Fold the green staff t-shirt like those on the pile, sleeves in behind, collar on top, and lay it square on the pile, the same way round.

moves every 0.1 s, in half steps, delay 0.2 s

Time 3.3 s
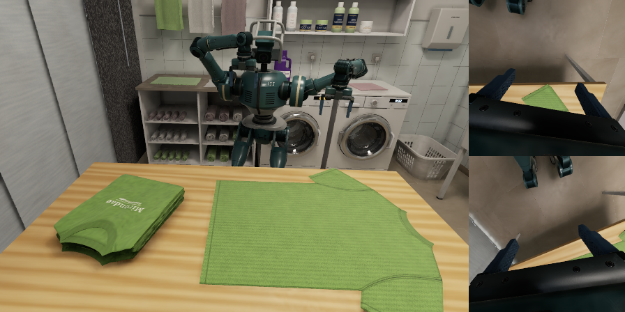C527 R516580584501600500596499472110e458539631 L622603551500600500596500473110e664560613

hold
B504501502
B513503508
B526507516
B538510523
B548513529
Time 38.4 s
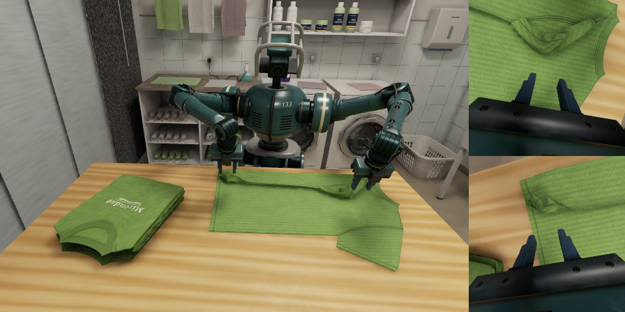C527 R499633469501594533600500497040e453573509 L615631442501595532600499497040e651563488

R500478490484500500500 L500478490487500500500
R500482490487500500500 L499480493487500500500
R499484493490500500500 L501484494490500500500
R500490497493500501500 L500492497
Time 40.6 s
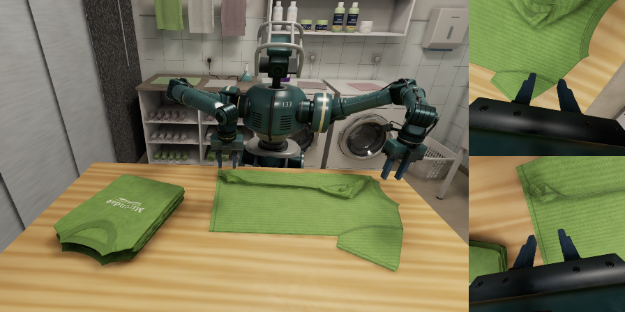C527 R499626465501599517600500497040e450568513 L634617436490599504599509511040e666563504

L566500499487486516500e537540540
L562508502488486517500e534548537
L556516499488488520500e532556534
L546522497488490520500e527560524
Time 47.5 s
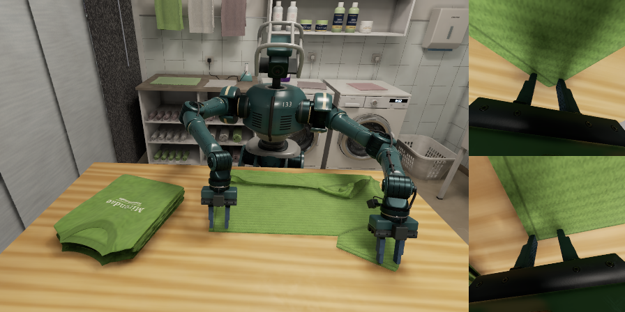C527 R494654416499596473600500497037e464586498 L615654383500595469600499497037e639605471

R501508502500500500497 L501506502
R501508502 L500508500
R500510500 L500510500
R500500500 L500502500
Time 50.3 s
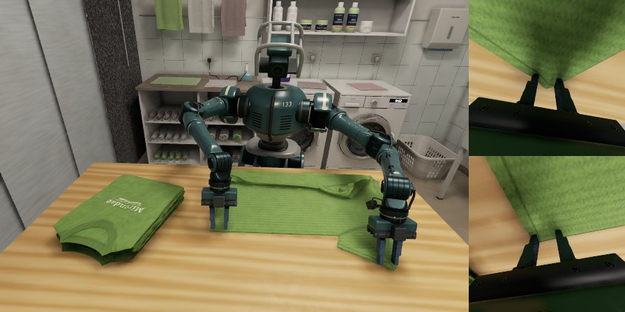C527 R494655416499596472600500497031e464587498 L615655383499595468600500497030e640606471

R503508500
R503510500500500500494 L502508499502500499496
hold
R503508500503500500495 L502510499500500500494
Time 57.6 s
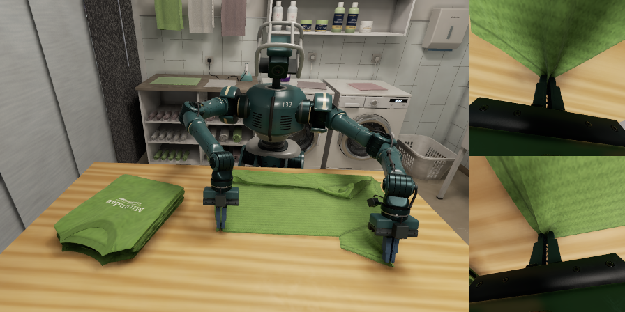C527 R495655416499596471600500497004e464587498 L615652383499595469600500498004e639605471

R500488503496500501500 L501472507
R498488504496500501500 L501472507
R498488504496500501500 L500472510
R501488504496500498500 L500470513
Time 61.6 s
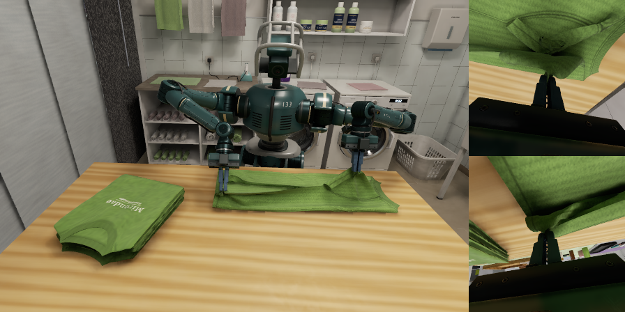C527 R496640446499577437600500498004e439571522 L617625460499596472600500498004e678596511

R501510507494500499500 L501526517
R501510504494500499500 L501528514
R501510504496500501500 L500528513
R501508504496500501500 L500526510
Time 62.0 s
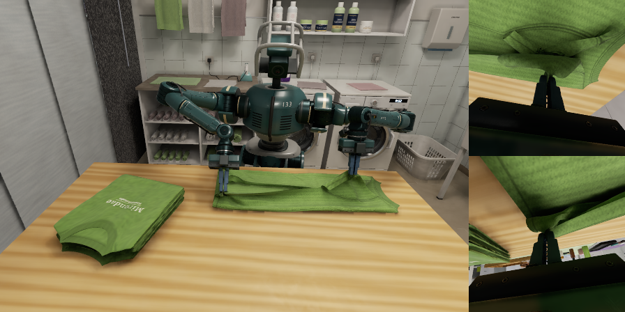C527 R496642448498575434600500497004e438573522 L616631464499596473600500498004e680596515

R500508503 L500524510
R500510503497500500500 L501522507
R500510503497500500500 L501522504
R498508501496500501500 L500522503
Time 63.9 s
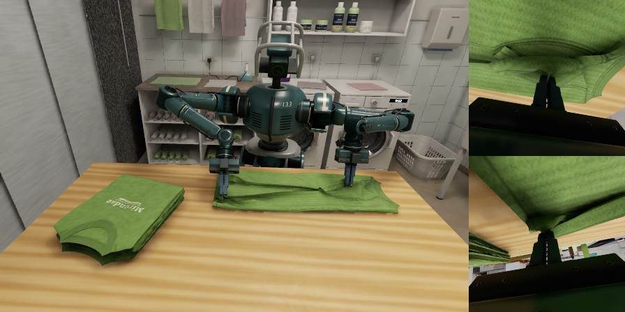C527 R496646449499571429600500498004e437578522 L617643467499596473600500498004e682597519

R501500507 L501504504
hold
hold
R501500502
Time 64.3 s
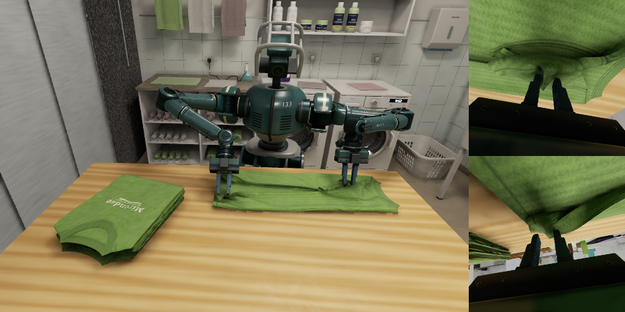C527 R496646450498567426600500497029e436579523 L617643468499596471600500497027e682596521

R501498514503500500500 L500494503502500499500
R501496527507500499500 L501488504504500499500
R502492534510500500500 L499484506506500501500
R502492534511500501500 L499482506506500501500
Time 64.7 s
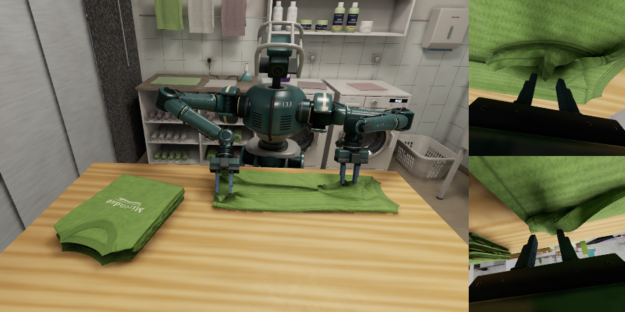C527 R496646451498567426600500497036e435579523 L617643468499596472600500497036e682596521

R498490527513502500500 L501480504507500499500
R496488518517500499500e500474513 L502478503509500498500
R494486512522500498500e504468512 L500476503509500498500
R492484509523500500500 L500476503507498499500
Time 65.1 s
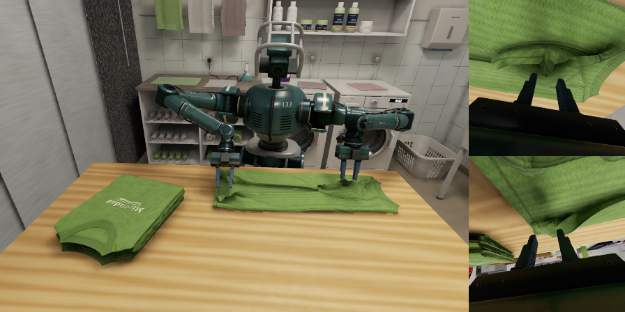C527 R497644458498573431600501497036e434576526 L617640469499597476600500497036e682596519

R492482509526500500500 L500474500507498499500
R491478507527500499500 L500474497508500501500
R492474506527500499500 L500474497508502501500
R493472508527500499500 L500472497509500498500
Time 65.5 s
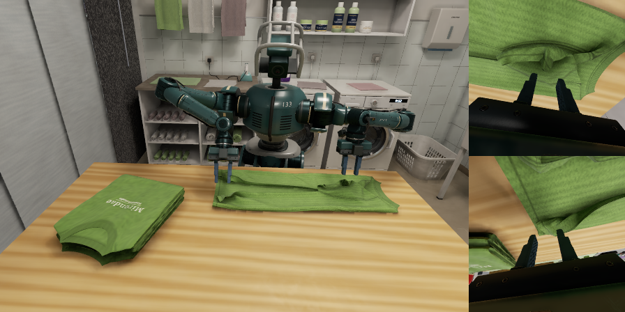C527 R495640461498584446600500497036e435570528 L617633470500598482600500498036e680596516

R492470509527500499500 L501472494509500498500
R492470509526500500500 L499472493507500499500
R493468508526500500500e506492495 L499472493507500499500e491490479
R495466507526500500500e515484490 L501474492507500499500
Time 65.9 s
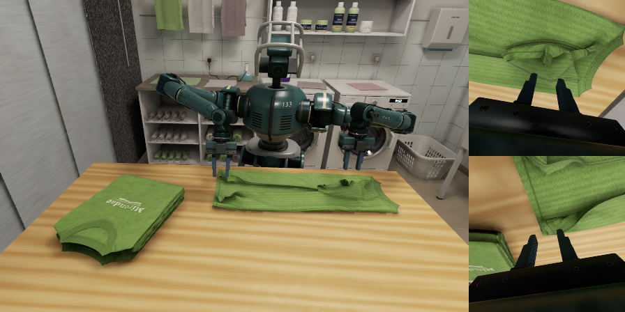C527 R493634462499593464600500497036e437566529 L617627469500599489600500497036e678596511

R495468507524502499500e518482491 L501474489507500499500
R497466505523500500500 L500476490507500499500
R495466504520500499500 L500478490507500499500
R495468504517500499500 L500480490506500501500
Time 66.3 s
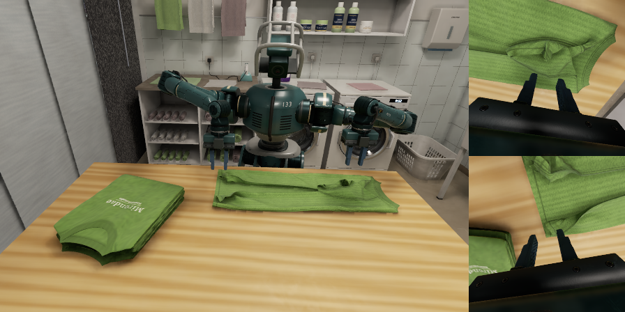C527 R492628464499598480600500497036e440563527 L617622467500600494600500497036e676595506

R495472504516500500500 L500484490504500499500
R497478502513500500500 L500486490504500499500
R498488501508500501500 L499492493
hold
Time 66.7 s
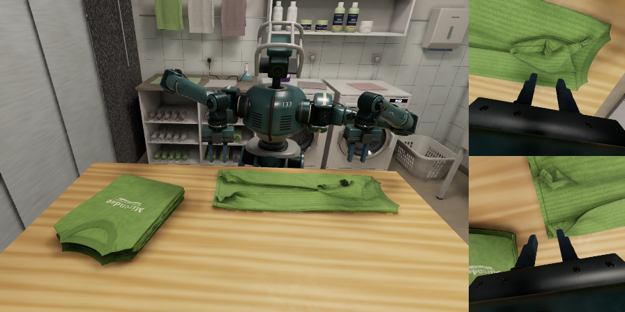C527 R491620465500600496600500497036e443561525 L617617465500600499600500497036e674594502

R500500500
hold
hold
B500497501
B499492501
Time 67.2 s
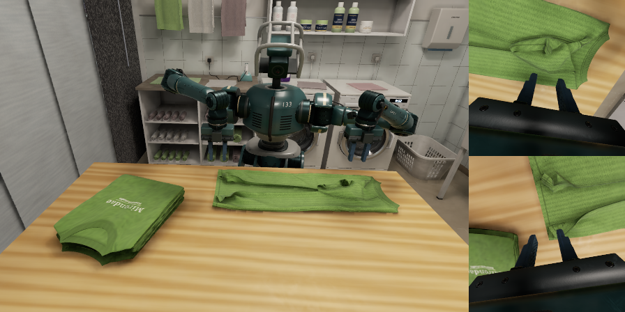C527 R491618465499600500600501497036e444561524 L617616464500600500600500497036e673594501

B498487502
B497481503
B497476505
B497473505
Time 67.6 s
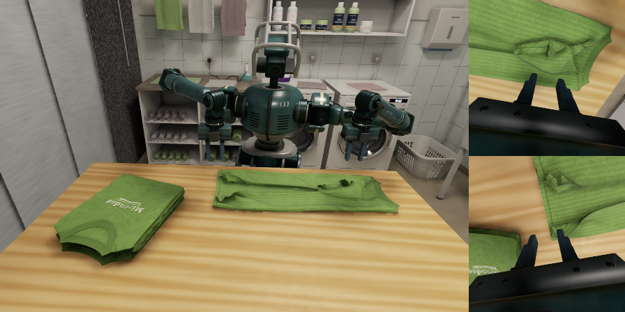C527 R487618466499600500600501498036e441561524 L613616466500600500600500497036e671594502

B496470506
B496467506
B495465507
B495464507
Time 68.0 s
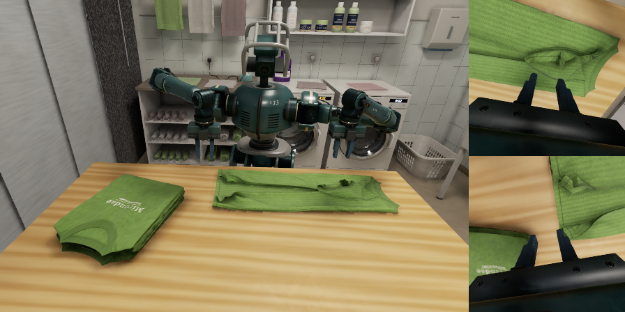C527 R479618469499600500600501499036e431561527 L605616470500600500600500499036e661594508

B495464507
B496465506
B496467506
B496470506
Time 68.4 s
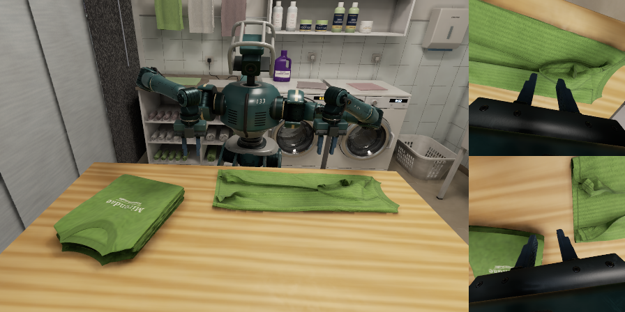C527 R466618473499600500600501501036e417561530 L592616477500600500600500501036e647594516

B497474505
B497478504
B498483503
B498488502
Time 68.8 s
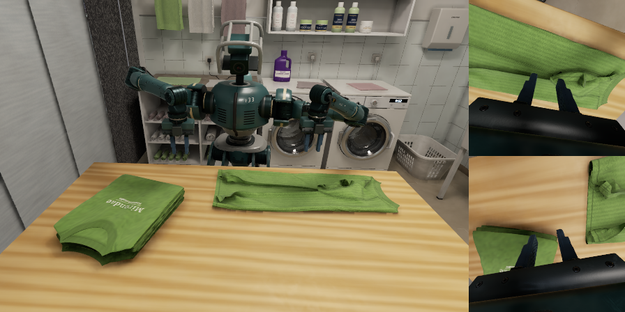C527 R455618476499600500600501503036e405561532 L581616483500600500600500503036e635594523

B499493501
hold
hold
hold
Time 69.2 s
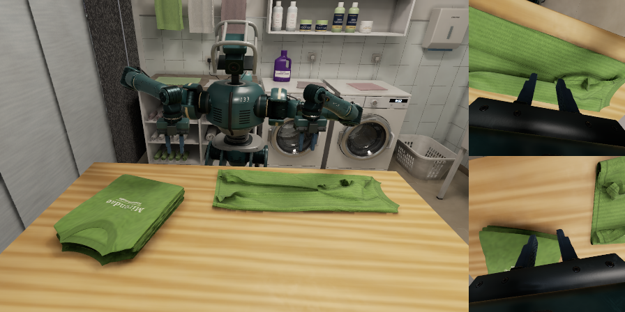C527 R450618478499600500600501504036e399561533 L576616485500600500600500503036e630594525

hold
hold
R501500502500508500500 L496502495500506500500
R501502504500516500500 L494502492500514500500
R501502504500518500500 L491504489500518500500
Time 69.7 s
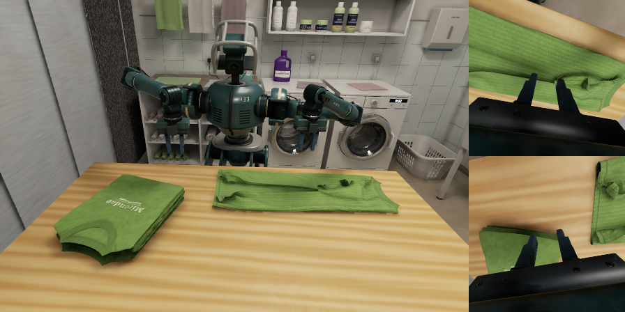C527 R450618478499600500600501504036e400561533 L576616485500600500600500503036e630594525

R501502504500520500500 L491504489500520500500
R504502505500522500500 L488504489500520500500
R504504505500524500500 L488502489500522500500
R502504506500524500500 L488504489500524500500
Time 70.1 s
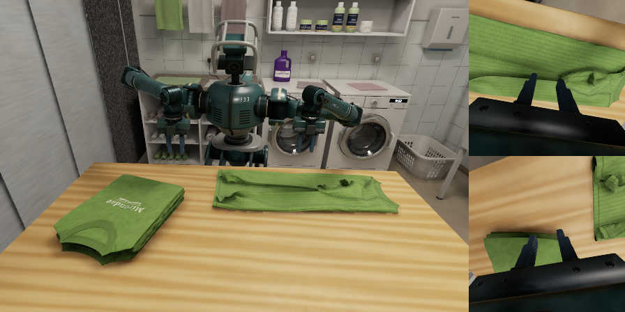C527 R450619479499600500600501490036e399560534 L574617483500600500600500491036e629594523

R502502506500526500500 L487504487500524500500
R505502506500528500500 L487504487500524500500
R505504506500528500500e504490505 L486506486500526500500e491494489
R505504506500528500500e504488505 L486506486500526500500e493488491
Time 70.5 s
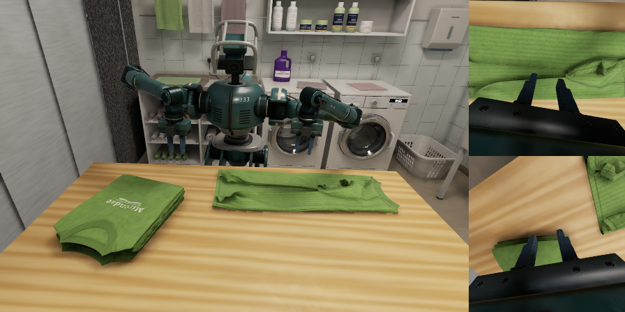C527 R451619480499600500596501472036e399560534 L571617480500600500596500474036e627594520

R505504506499530498503e504492505 L483504485500528500503e492492486
R506506508499532498500 L483506485500528500500e486496483
R506504508500532500500 L483506485500528500500e489494486
R508502507500532500500 L482506484498530501500e490492487
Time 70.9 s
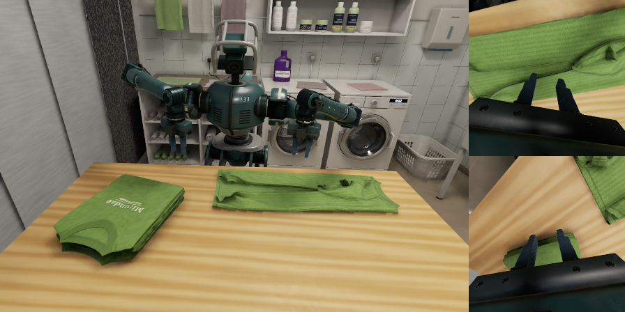C527 R452620481500600500587500451039e400558535 L568619477500600500589500455039e625593517

R508506507500534500500 L482506484498532501500e490494487
R509506508500534500500 L480506485500532500500e488496484
R509506508500536500500 L478506485500532500500
R509506508500536500500 L479506483500534500500
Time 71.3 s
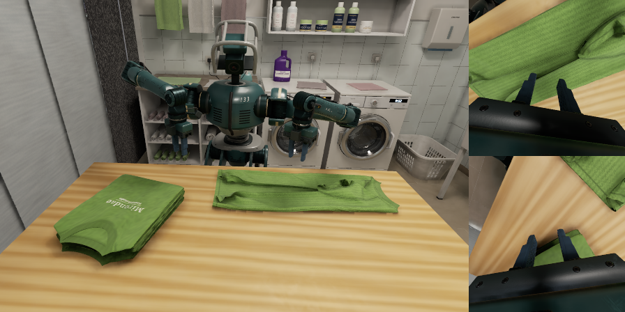C527 R454621483500600500572500431039e401556536 L564620473500600500576500435039e622592514

R509506508500536500500 L479508483500534500500
R510506510500538500500 L478508485500534500500
R510506510500538500500 L478508485500534500500
R510506510500536500500 L475508484500536500500e482490484
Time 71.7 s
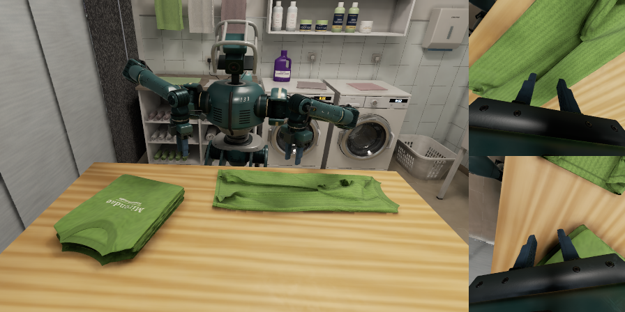C527 R456623485500600500551500414039e402554536 L560622470500600500557500418039e618592509

R510506510499534498503 L475508484500536500500e484484487
R512508511499532498500 L475506484498534501500e483492485
R512508511500530500500 L475508484498532501500e482498484
R514508512500530500500 L474510483500532500500
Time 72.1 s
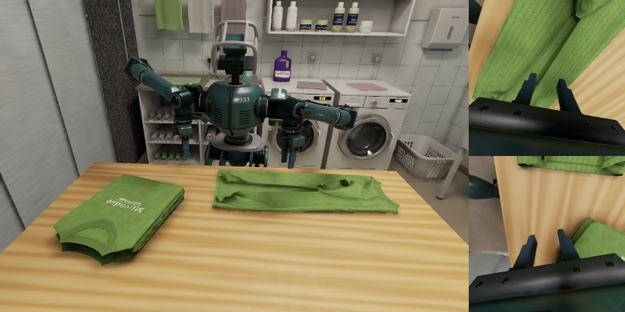C527 R458624487500600500525500403040e404552537 L554623466500600500533500406039e614590505

R516508510500532500500 L472510484500532500503
R517508512500532500500e518484501 L470508485500532500500
R517508512500532500500e520484502 L470508485500532500500
R520508512500532500500e518486501 L469508486500530500500
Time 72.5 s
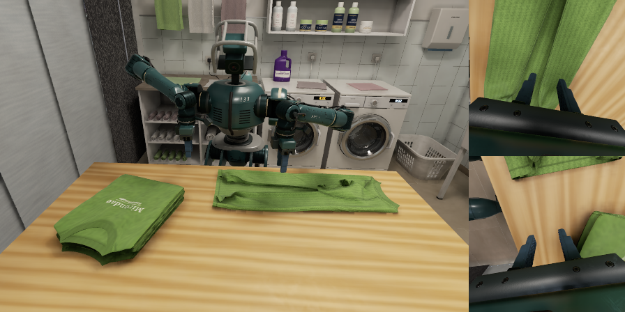C527 R461626489500600500501500400042e406550537 L548625463500600500509500400039e610590501

R520508512500532500500e519488498 L468508485500532500500
R520508512500532500500e519486498 L468508485500532500500
R522510511502532499500e520488497 L466510486500532500500
R522510511500530500500 L466510486498532501500
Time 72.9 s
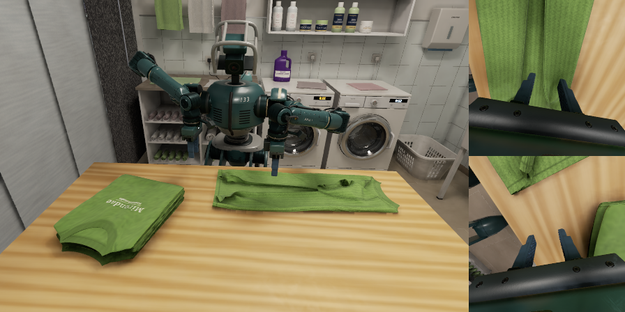C527 R465628492500600500477500403042e410546537 L542627459500600500484500401042e604591497

R522510511500530500500 L466508486498532501503
R522510511500532500500 L467508488500532500500
R523510510500532500503 L467510488500532500500
R523510510500530500500 L467510488500530500500
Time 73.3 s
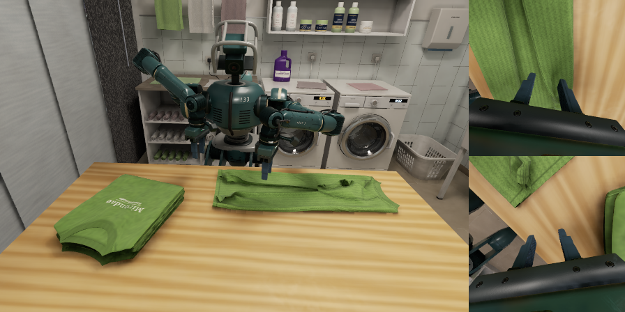C527 R470630495500600500454500411042e415544536 L534629456500600500461500408045e597591493

R523510510500530500500 L466510489500530500500
R522510508500530500500 L466510489500530500500
R522512508499530498500 L466510489498530501500
R522512508499530498500 L469510489498530501500
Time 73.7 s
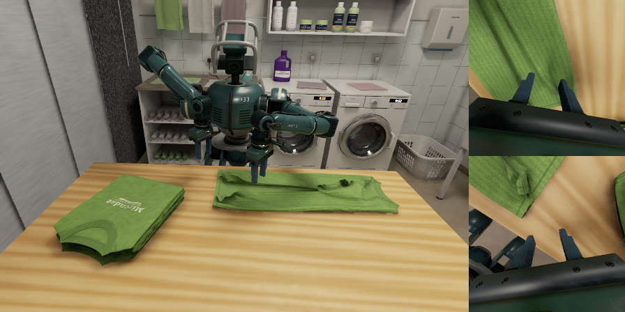C527 R475632497500600500434500425045e421541535 L527631454500600500440500420045e590592490

R521510507500528500500e533486500 L470510491500530500500
R521512507500528500500 L468512492500530500500
R521512507500528500500 L468512492500528500500
R519512505500526500500 L471512492500526500500
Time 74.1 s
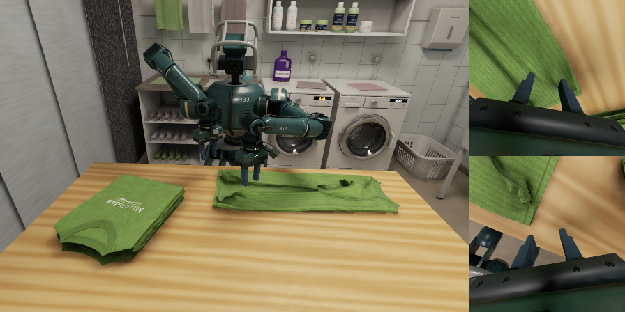C527 R480634498500600500419500441045e427539535 L520633451500600500423500436045e584593487

R520512502500524500500 L473512491500526500500e476496496
R518512504500520500500 L472514494500526500500
R518512504500520500500 L472512494498524501500
R520514502500520500500 L473514496498522501500
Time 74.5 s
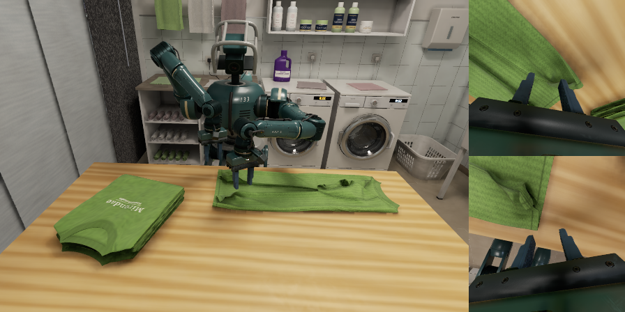C527 R484637500500600500409500459045e434538534 L513636449500600500411500454045e578594486

R520516502500520500500 L475516494500520500500
R518516501500518500500 L475516494500520500500
R518514501500518500500 L476516496500520500500
R518514501500518500500 L478516497500520500500
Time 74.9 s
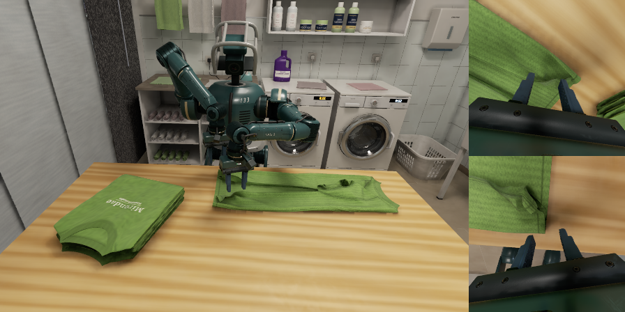C527 R489640500500600500404500473045e440538533 L507639448500600500405500470045e572595485

R517514502500516500500 L478514497500520500500
R517514502499516498500 L479514496500518500500
R516512500499516498500 L479514496500516500500
R513512500500514500500 L480514498500514500500
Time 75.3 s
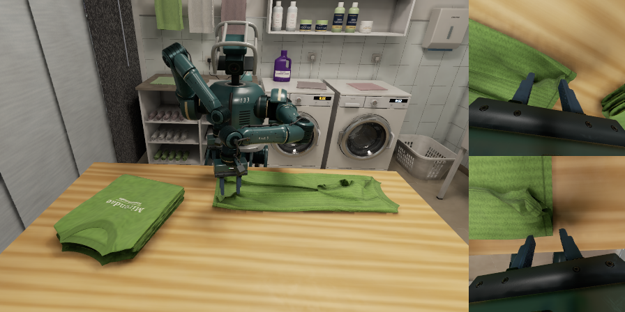C527 R492643501500600500401500486045e446538532 L502643447500600500401500485045e567596484

R514512499500512500500 L482514499498514501500
R514510499500512500500 L483512498498514501500
R511508501500512500500 L486510498500512500500
R506506501 L492506499500508500500
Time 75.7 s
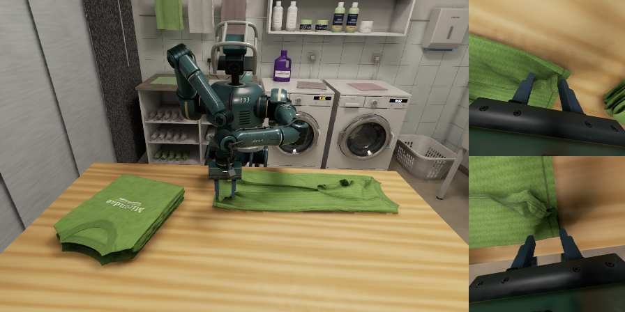C527 R495646501500600500400500496045e451539531 L498645447500600500400500495045e563598484

hold
L500500500
hold
hold
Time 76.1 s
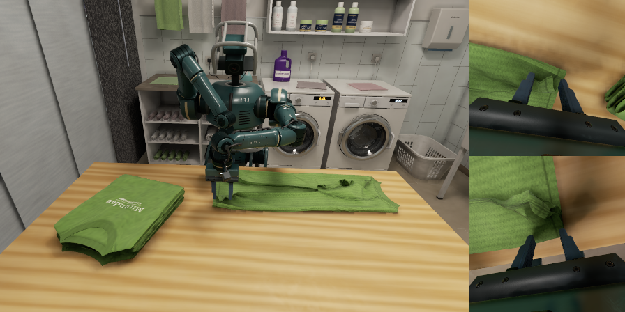C527 R497647501500600500400500503045e453539531 L496647447500600500400500503045e561598484

R500504500 L500504500
R500508500 L500508500
R500510500 L502510499
R500510500 L500510497
R500510500 L499510498
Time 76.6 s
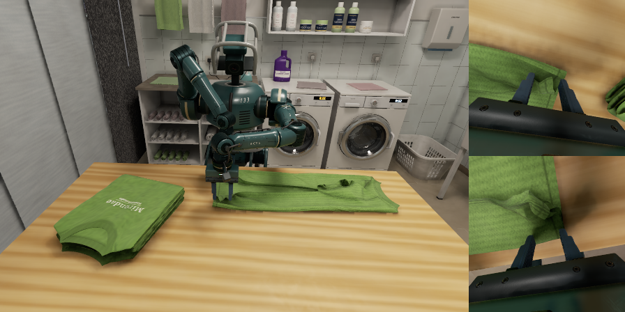C527 R497649500500600500400500502045e453539531 L496648447500600500400500503045e561599484

R500510500 L498508501
R500510500 L500508500
R500510500 L500510500
R500508500e496506488 L500510500
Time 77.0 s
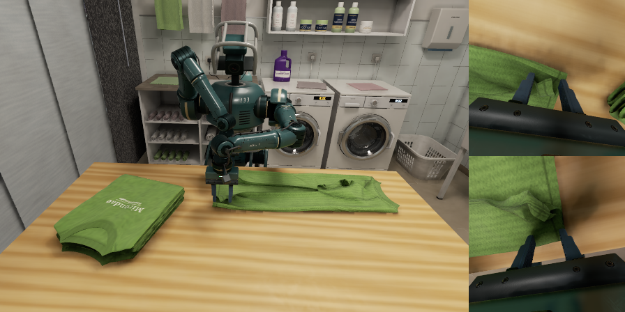C527 R497651500500600500400500502045e454540530 L496650446500600500400500503045e561600484

R500508500e493508485 L500508500
R500510500 L500508497
R500510500 L500510497
R500510500 L500510500
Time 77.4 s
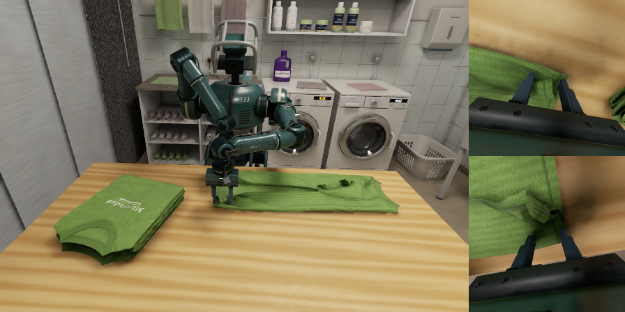C527 R497653501500600500400500502045e454542527 L496652446500600500400500503045e561601484

R500510500e495510491 L500510500
R500510500e490512487 L500510500
R500510500e491510489 L499510498
R500500500e501500502 L500500500
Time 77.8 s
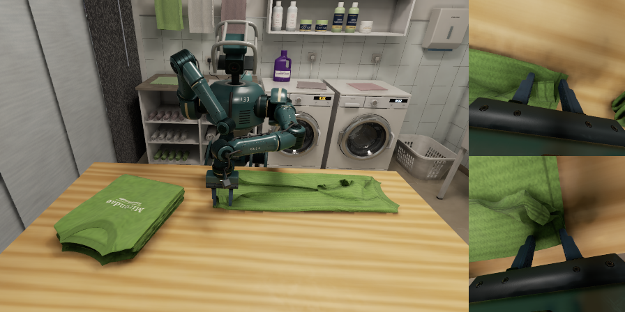C527 R497655501500600500400500502045e454543526 L496654446500600500400500503045e561602484

hold
hold
hold
hold
